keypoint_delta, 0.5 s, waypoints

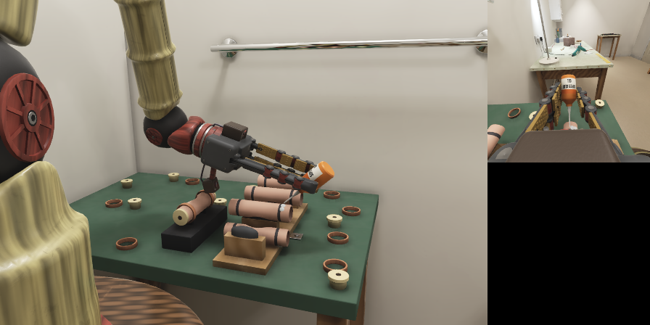R 102 211 669, 89 29 -34, -36 0 -93, 30. Camera 336, -1 26 97, 100 2 0

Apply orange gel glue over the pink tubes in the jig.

R508502520498499497502499506
